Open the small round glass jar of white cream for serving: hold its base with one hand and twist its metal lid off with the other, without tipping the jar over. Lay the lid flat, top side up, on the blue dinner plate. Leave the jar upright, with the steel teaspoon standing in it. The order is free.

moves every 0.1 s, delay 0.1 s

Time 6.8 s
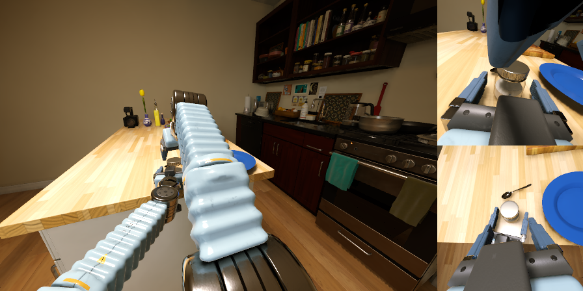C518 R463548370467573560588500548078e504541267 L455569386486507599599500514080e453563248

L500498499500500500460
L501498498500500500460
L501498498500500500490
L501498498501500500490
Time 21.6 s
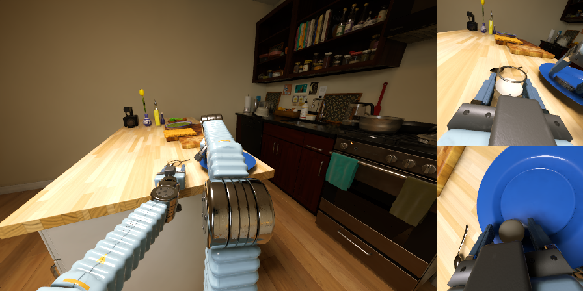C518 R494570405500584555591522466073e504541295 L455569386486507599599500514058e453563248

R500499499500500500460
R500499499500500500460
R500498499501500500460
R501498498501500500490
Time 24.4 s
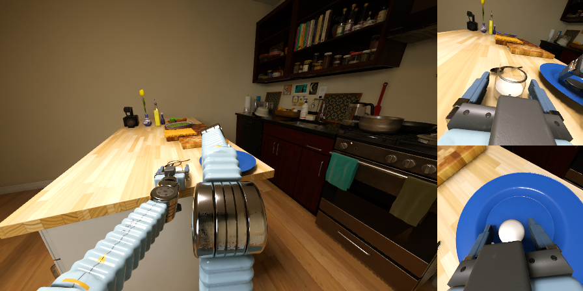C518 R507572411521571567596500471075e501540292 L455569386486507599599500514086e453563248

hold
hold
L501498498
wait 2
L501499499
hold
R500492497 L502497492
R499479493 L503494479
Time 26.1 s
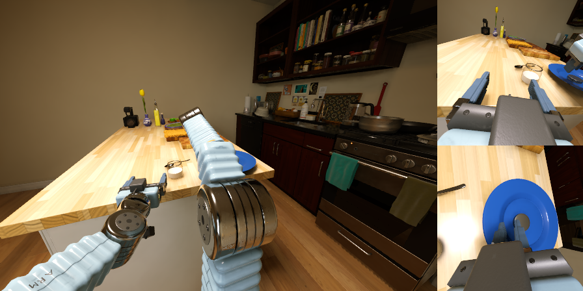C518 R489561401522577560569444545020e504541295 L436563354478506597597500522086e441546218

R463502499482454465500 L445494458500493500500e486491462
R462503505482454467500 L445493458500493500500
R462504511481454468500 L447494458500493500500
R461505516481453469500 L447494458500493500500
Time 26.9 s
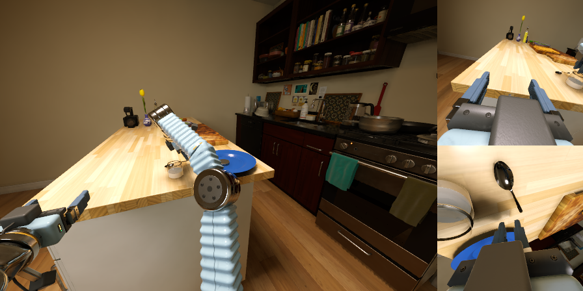C518 R460566410523585548436476573020e496556331 L395560323461506592592500539086e433543192

R487501506494484491500 L478497482500497500500
R495499503498492496500 L490497491
hold
L500498498500500500500
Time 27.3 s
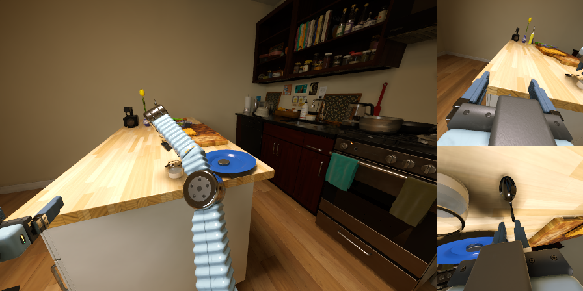C518 R458566411523585547428482567020e491559335 L391559320459506591591500541086e432543189

hold
hold
R502504506500501500500
R503510513
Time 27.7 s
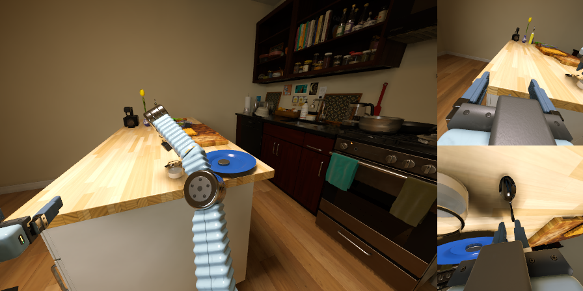C518 R458568413523585547428482567020e491559335 L390559320459506591591500541086e432543189

R503514515
R502512512
R501510506e503506507
R500509503e505504505
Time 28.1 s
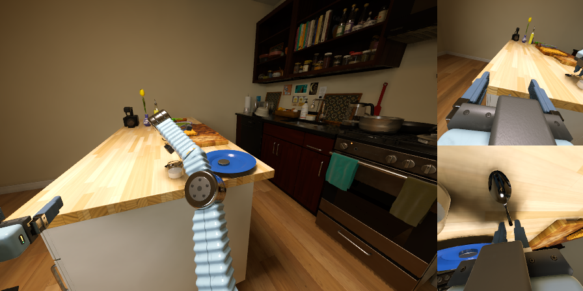C518 R458572417523585547428482568020e491561338 L391559320459507591591500541086e432543189

R501505500
L501498499
hold
hold
R501500498499500499480
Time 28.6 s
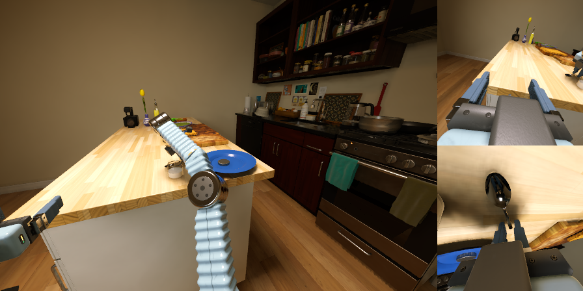C518 R458574418523585547428482567020e493561338 L391559320459507591591500541086e432543189

hold
R500499499500500500500
hold
hold
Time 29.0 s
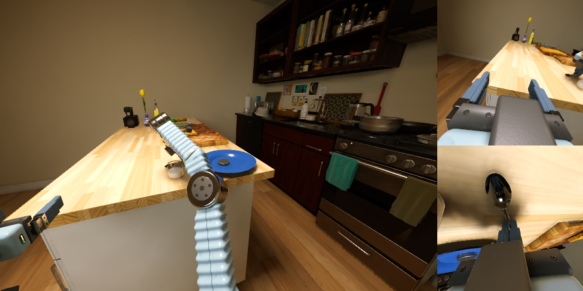C518 R459574418523585547428483568006e492561338 L391559320459506591591500541086e432543189

hold
R501486495501499499500
R502473491503497498500
R501456491512492493500
R500446494522486488500
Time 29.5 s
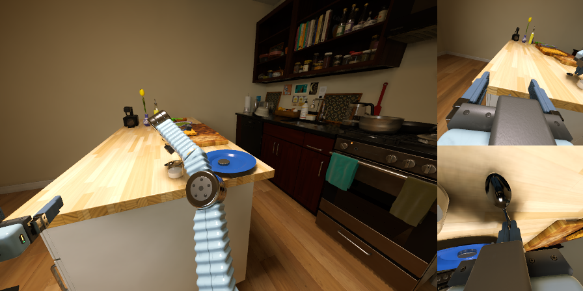C518 R459566416524582552425482564006e491559335 L391559320459507591591500541086e432543189

R497436495533481483500
R495431492539478481500
R494436484544478480500
R495444475546478481500
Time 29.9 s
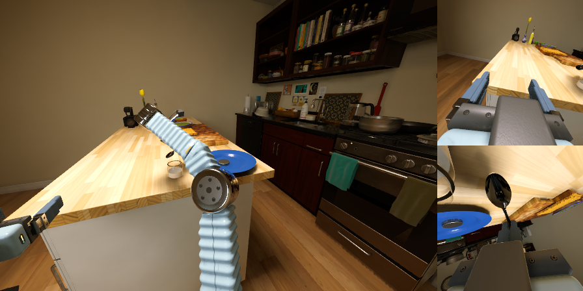C518 R457545414523549584409480537006e503546315 L391559320459507591591500541086e432543189

R498457466544480483500
R500469462540482487500e508486412
R501481467531486491500e504495438
R500488475522490494500e503499464
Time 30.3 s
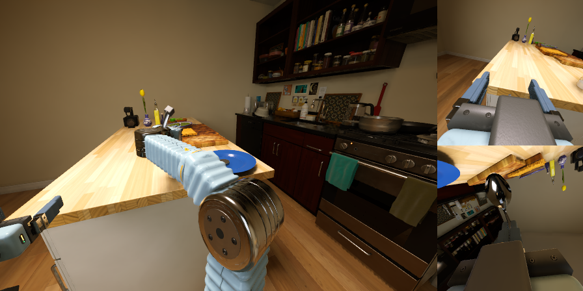C518 R456529402504491600401489503006e507540282 L391559320459507591591500541086e432543189

R500492487512495497500e503501485
hold
hold
hold
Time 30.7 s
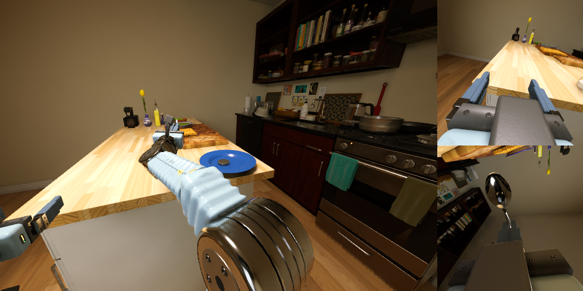C518 R456527398497477597400493495006e508540278 L391559320459507591591500541086e432543189

R501498498
R501499492
R501501481
R501507475
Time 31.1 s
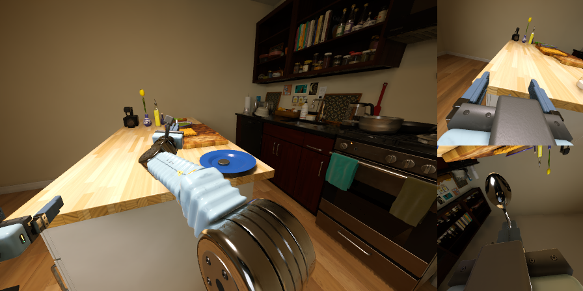C518 R456528395497477597400493495006e508540276 L391559320459507591591500541086e432543189

R501515479499501500500
R501523488497501501500
R501527496497500501500
R501527500496500501500
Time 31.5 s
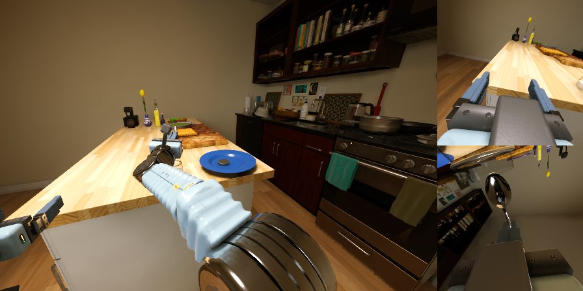C518 R456536390498479598400493496006e510541272 L391559320459506591591500541086e432543189

R501525503495500500500
R501521503494500501500
R501519504493500501500
R501517504492500501500
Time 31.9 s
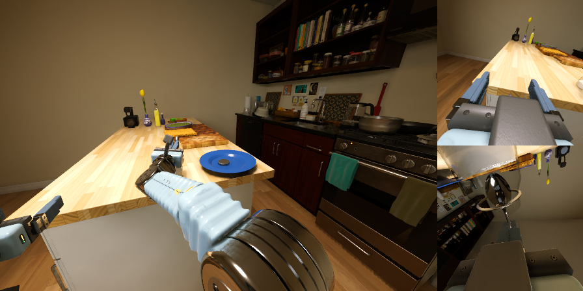C518 R457545391498486599400491497006e510540273 L391559320459506591591500541086e432543189

R501515504491500501500
R501511503493500501500
R501505501
R501501500499500500540
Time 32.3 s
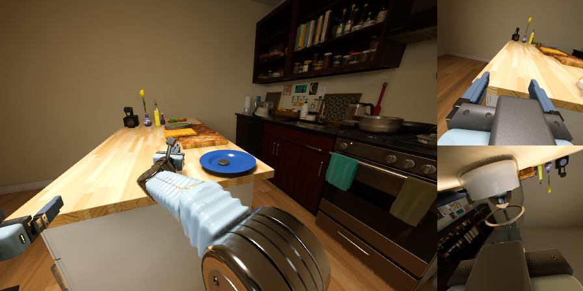C518 R457550393498495600401490498006e510540274 L391559320459506591591500541086e432543189

R501498499500500500540
R501498499500500500540
R500498498500500500528
hold
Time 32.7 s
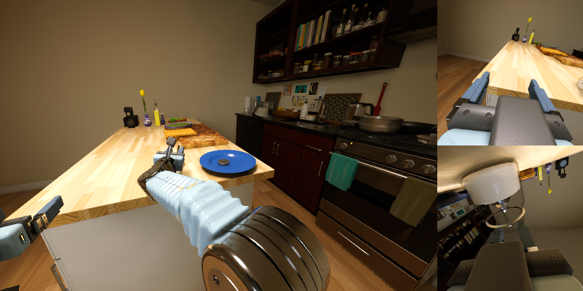C518 R457550393498496600401490498048e510540274 L391559320459506591591500541086e432543189

hold
R501498499
hold
hold
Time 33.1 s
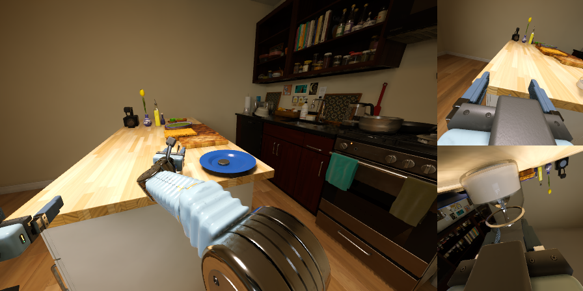C518 R457550392498496600401490498048e510540274 L391559320459506591591500541086e432543189

R501494486
R502490471500500500540e503504471
R504485457500500500540e506507458
R507484450500500500537
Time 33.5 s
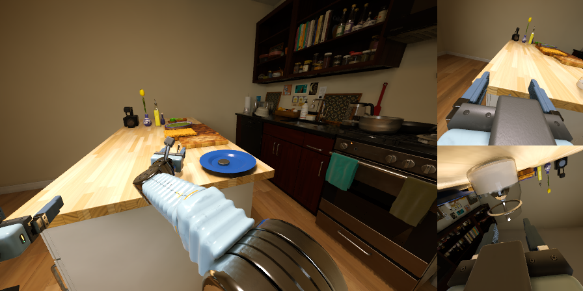C518 R457547381498496600401490498078e511542265 L391559320459506591591500541086e432543189

R511482445
R515482444
R515484452
R512489465
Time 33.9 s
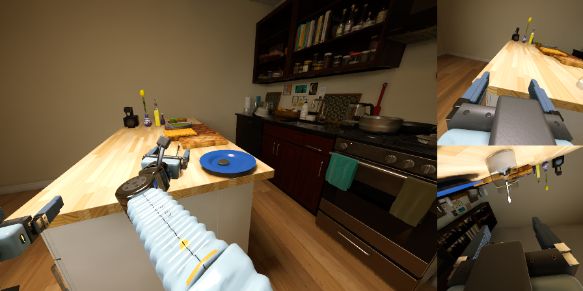C518 R461542364498495600401490497093e518549248 L390559320459506591591500541086e432543189

R506494482
R503496493
hold
R501498499
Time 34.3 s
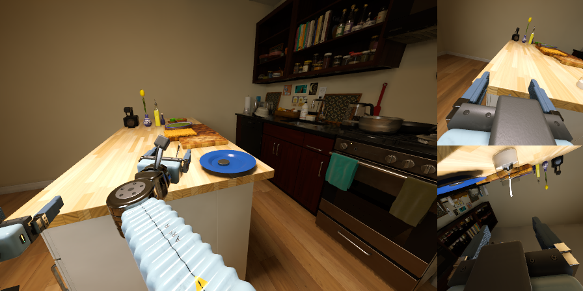C518 R463540359498496600401490498093e521551245 L390559320459506591591500541086e432543189

hold
hold
hold
hold
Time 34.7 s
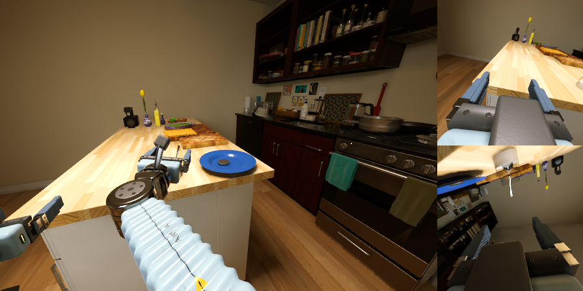C518 R463541359498496600401490498093e521551245 L390559320459506591591500541086e432543189

hold
hold
hold
hold
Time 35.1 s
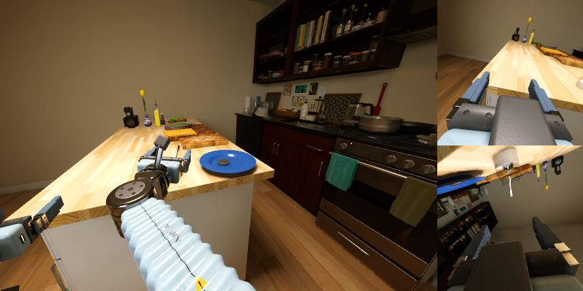C518 R463541359498496600401490498093e521551245 L390559320459506591591500541086e432543189

hold
hold
hold
hold
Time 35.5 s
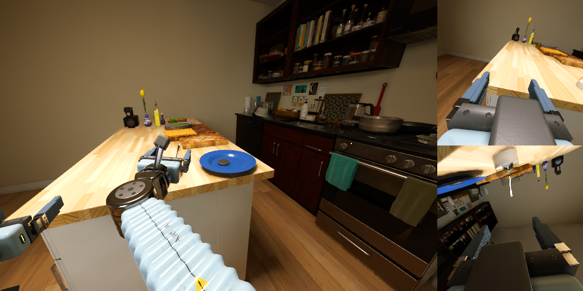C518 R463541359498496600401490498093e521551245 L390559320459506591591500541086e432543189

hold
hold
hold
hold
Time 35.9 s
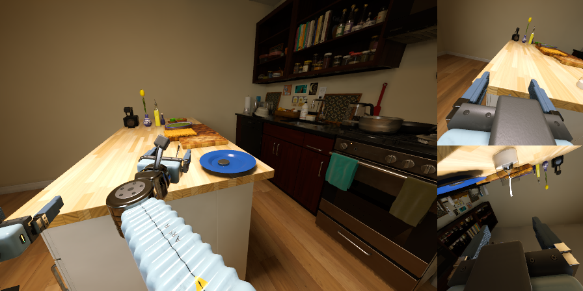C518 R463541359498496600401490498093e521551245 L390559320459506591591500541086e432543189

done
